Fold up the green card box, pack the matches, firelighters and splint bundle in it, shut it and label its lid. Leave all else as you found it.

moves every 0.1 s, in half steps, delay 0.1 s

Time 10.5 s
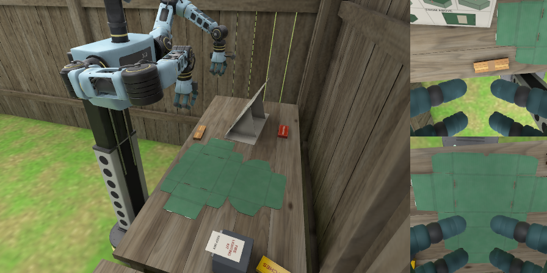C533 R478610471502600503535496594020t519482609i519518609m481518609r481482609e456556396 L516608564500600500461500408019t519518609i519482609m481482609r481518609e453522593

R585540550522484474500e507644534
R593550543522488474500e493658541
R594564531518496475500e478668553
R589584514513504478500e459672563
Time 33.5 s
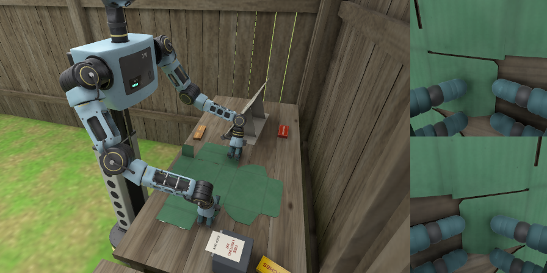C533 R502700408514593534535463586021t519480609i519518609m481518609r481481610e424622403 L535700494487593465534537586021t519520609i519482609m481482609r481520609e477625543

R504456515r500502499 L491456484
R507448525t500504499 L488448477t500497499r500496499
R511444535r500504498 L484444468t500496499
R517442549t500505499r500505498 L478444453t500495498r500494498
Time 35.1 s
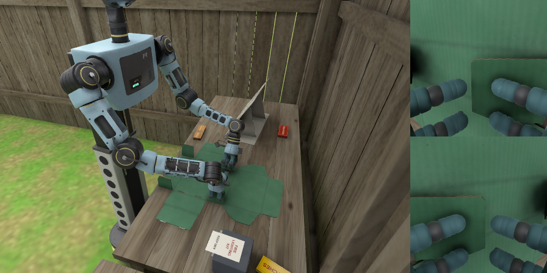C533 R513693437519585549531447579021t519481611i519518609m481518609r481482610e429623413 L524693465480585451531553579020t519519610i519482609m481482609r481518610e473627532

Rt500499499
R499510503 L497512499r500502500
R498500501497500499500 L498500501500500500500r500502501
R497466497490500502500t500499501 L499468503509500496500
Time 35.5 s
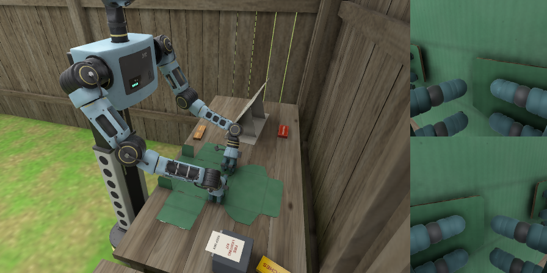C533 R513697438521582553531443576021t519481609i519518609m481518609r481482609e432622415 L524697464480582447530557577019t519518609i519482609m481482609r481518609e473626531

R493428490481500506500t500500501 L499432509519500494500
R486396478476500510500 L502400519526500489500
R471390462476500510500 L494388527529500487500
R446418445480500509500t500501499 L463406525534500488500r500499500e477512523
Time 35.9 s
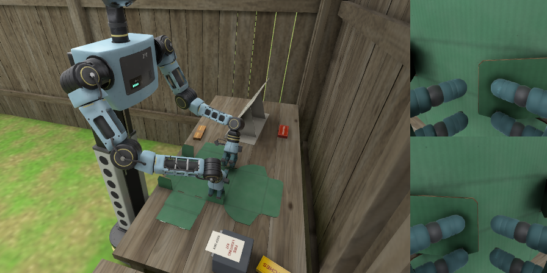C533 R513687436518587545532451581021t519481610i519518609m481518609r481482609e428623412 L524687466483588455532548582020t519518609i519482609m481482609r481520610e472627533

R420454430487500506500 L425432517539500485500r500498499
R398486420491500504500 L390458508546500485500
R385502414 L370472501549500481500
R380510412 L360478499550500481500
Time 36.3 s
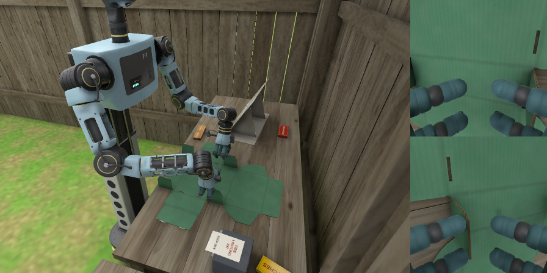C533 R501679425516591538534459585020t519482609i519518609m481518609r481482609e417624403 L513677469490596475535527590020t519518609i519482609m481482609r481519610e466630537

R380512412497498503500e394490456 L365482499547500482500
R380514414495498504500 L400486500536500487500
R382516413
R382516413
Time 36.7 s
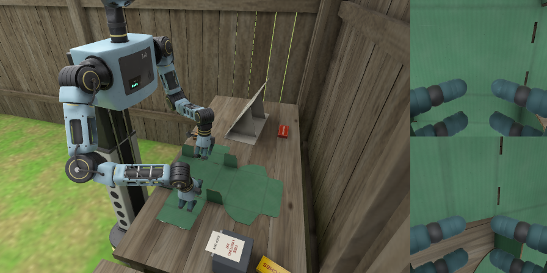C533 R482681411515592537534461585020t519482609i519518609m481518609r481482609e400623396 L495675469500600498537502593020t519518609i519482609m481482609r481518609e459632537

R389514419496500502500
R418508441496500502500 L496498502
hold
hold
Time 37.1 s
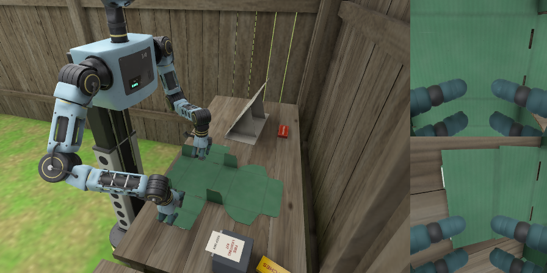C533 R466684398514593535534462586020t519482609i519518609m481518609r481482609e385618390 L493674469500600501537499593020t519518609i519482609m481482609r481518609e458632536

hold
hold
hold
R496540495 L497542503t500506500i500494500m500494500r500506500
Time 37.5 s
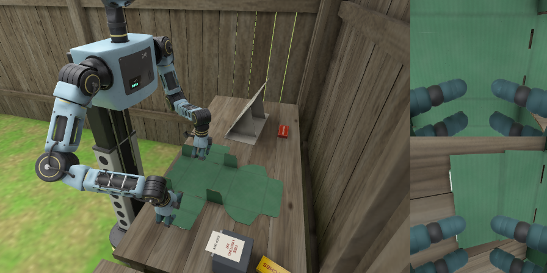C533 R465684398514593535534463586020t519482609i519518609m481518609r481482609e383617389 L493674469500600501537499593020t519518609i519482609m481482609r481518609e458632536

R494578492 L497584503t500516507i500483508m500483508r500517508
R494590492 L497612503t500523518i500471522m500471522r500529522
R496576495 L499610503t500535521i500463521m500463521r500537521
R496556500 L499588503t500534514i500469515m500469515r500531515
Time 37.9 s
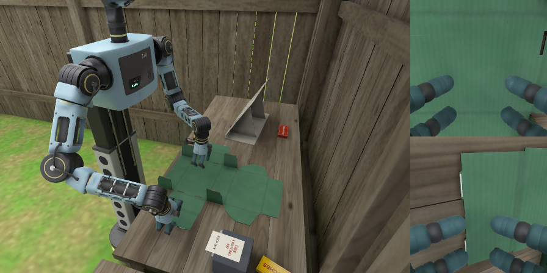C533 R464694396514593535534462586020t519482609i519518609m481518609r481482609e385619391 L493687469500600501537499593056t519536621i519464622m481464622r481537623e458632536

R499538503 L499562503t500524505r500519505
R500522511 L499544503i500487500m500487500r500512500
R504510515 L500534504r500507499
R506504519 L500524504
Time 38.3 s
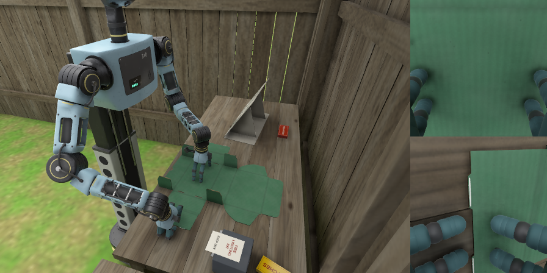C533 R464701397514593535534462586020t519482609i519518609m481518609r481482609e387621393 L493697469500600501537499593111t519566631i519438632m481438632r481563632e457632536

R509500520 Li500496499m500496499r500503499
R507490517 Lr500503499
R507478510 Li500495499m500496499r500504499
R506466508
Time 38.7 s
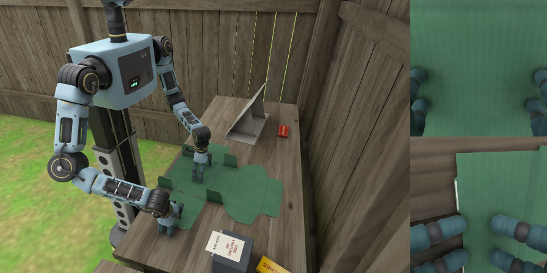C533 R465700399514593534534463586021t519481609i519518609m481518609r481481609e388621394 L493697469500600500537500593111t519566631i519436631m481435631r481564631e457632536

R506456513t500501500 Lt500500501i500495499m500497500r500504499
R509448522 Lr500504499
R513444531t500502499r500502499e491498499 Lt500499501i500496499
R519442544t500503499
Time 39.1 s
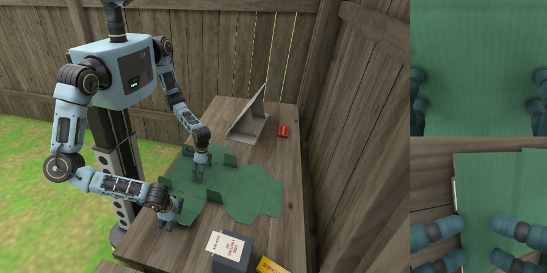C533 R465693400514593534534463586022t519480610i519518609m481518609r481480610e386620393 L493697469500600500537500593111t519567631i519435631m481433631r481566631e457632536

R524446557t500504499r500503499 Lm500500499
R529454568 Lt500498501r500503499
R532466575r500503500
R535480581 Lr500502499
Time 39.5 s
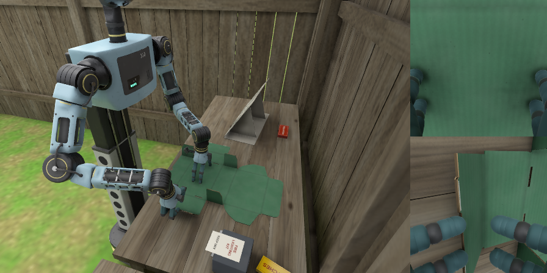C533 R468684408514593534534464587019t519483608i519518609m481518609r481483608e386620393 L493697469500600500537500593111t519567631i519434631m481433630r481567631e457632536

R536494583 Lm500501500
R533506582t500499502 Lt500498500m500502501
R530506570t500499501r500498501 L500512504
R519484549t500498500 L500478504r500501500
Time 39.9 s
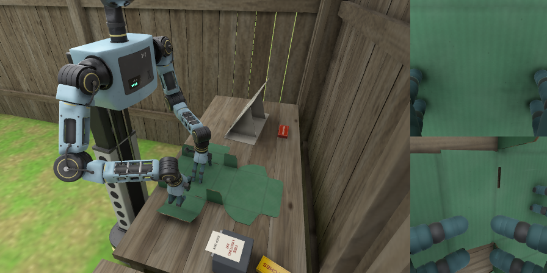C533 R474683421513593534534463586018t519484609i519518609m481518609r481484609e390624397 L493697469500600500537500593111t519566631i519433631m481432630r481567631e458632535

R513460531498500501500 L499438503i500498499m500503502e492502506
R512450534489500505500t500499500 L498398501m500503502r500499500
R516456548476500510500 L495378504t500501500i500502500m500501500
R523470569469500513500 L485390522r500498501
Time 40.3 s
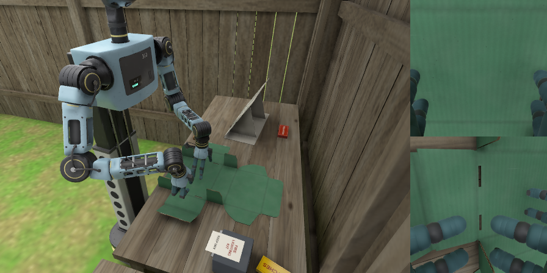C533 R476678427512594532535466587020t519482609i519518609m481518609r481482609e393625399 L493688469500600500537500593111t519565631i519431630m481434632r481568631e457632536

R531482582464500513500 L477414543
R537492597466500512500e589520566 L463450570
R541498606470500511500 L451478595r500499500
R542502613472500510500 L441498610
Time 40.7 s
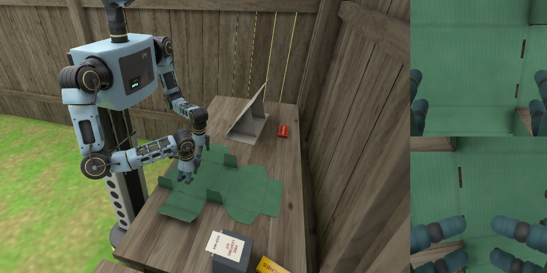C533 R481676439505599514537485592020t519482609i519518609m481518609r481482609e405628405 L489675475501600500536500593111t519566631i519434631m481434631r481567631e455632541

R539504607473500509500 L437506616
R529502579481498506500 L435510617
L439510611
R505500517 L454506581
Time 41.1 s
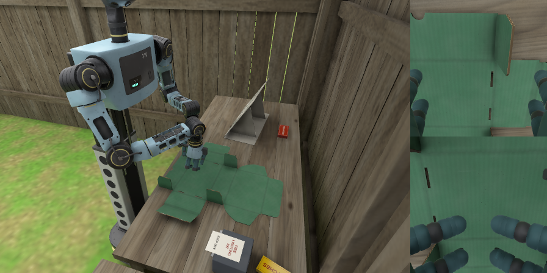C533 R487677454499600501537500593020t519482609i519518609m481518609r481482609e419629417 L480676494501600500536500593111t519566631i519434631m481434631r481566631e447630559

hold
hold
hold
hold
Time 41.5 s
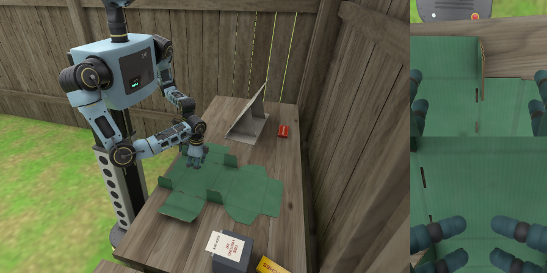C533 R488677455499600500536500593020t519482609i519518609m481518609r481482609e421628419 L476676501500600500537500593111t519566631i519434631m481434631r481566631e442626569

hold
R496540502t500494500i500506500m500506500r500494500 L496502502t500494500i500507500m500507500r500494500
R496580500t500484508i500517508m500517508r500483508 L496506502t500488500i500513500m500513500r500488500
R496600500t500476518i500529522m500529522r500471522 L498522501i500513500r500488500
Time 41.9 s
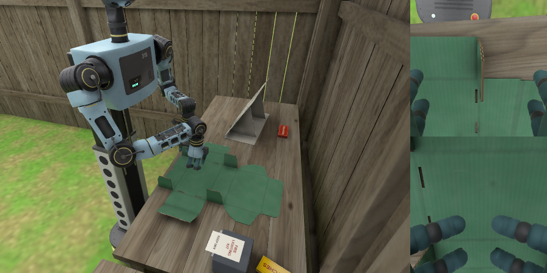C533 R488678455499600500536500593021t519481609i519519609m481519609r481481609e421628419 L476676501500600500537500593111t519565631i519435631m481435631r481565631e442626570

R496596500t500465521i500537521m500537521r500463521 L497538499t500489500i500512500m500512500r500489500e490500498
R496574500t500465514i500531515m500531515r500469515 L497550499t500490500i500510500m500505500r500490500
R497554499r500480505 L496554500t500493500i500511501m500511501r500490501
R497542499i500512500m500512500r500487500 L496540502t500497500i500504500m500504500r500497500
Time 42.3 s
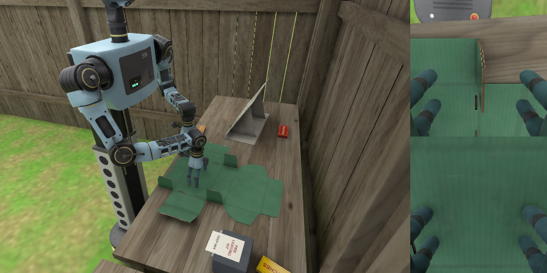C533 R487694455499600500536500593101t519440631i519557631m481557631r481443631e420629421 L476682501500600501537499593082t519549631i519451631m481449631r481550631e441626569

R497534499m500507499 Lt500497500i500507500m500507500r500495500
R498522501 Lt500485499i500522498m500521498r500479498
R496520500t500501500i500504499m500504499 Lt500496500i500506500m500506500r500495500
Ri500504499m500504499r500497499 Lt500502500i500495500m500496500r500503500
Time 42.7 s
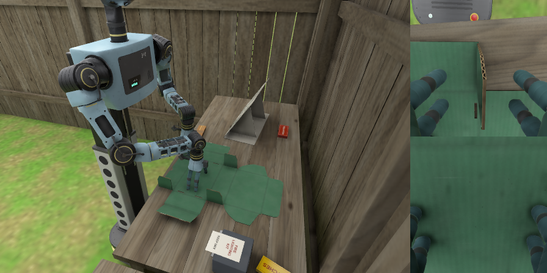C533 R487697455500600500536500593112t519433631i519563632m481564632r481436631e420629422 L475686502500600501537499593060t519540631i519464631m481462631r481538632e441626569

Ri500505499m500504499 Lt500508500m500489500r500511500
Rt500502501i500505499r500496499
Rm500503499
hold
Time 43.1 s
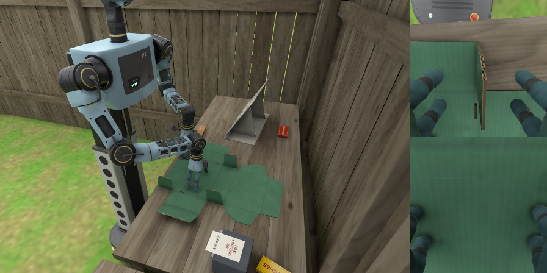C533 R487697456500600500536500593112t519433630i519565632m481566631r481435631e420629422 L475686502500600500537499593073t519545631i519456631m481456631r481545632e441626569

Ri500505498
Rt500503501r500496499 L503500497
Rm500501500
L503500497
R497518497r500496499
Rt500503502
Rt500504502i500502499m500499500
hold
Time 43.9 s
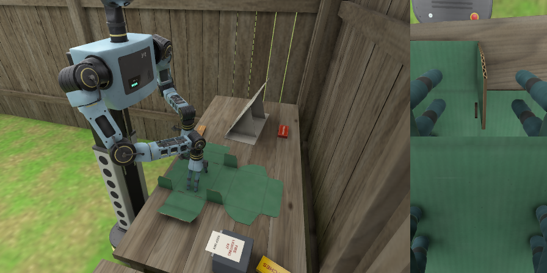C533 R487697456500600500536500593112t519433631i519568631m481567631r481434632e420629422 L475686502500600500537499593075t519546631i519454631m481454631r481546631e441626569

Ri500501500
Lt500482500i500515500
Rm500499501 Lt500481502i500512501
Rt500505501i500500501 Lt500477499i500515500
Ri500499500m500498501r500498498 Lt500474493i500515498
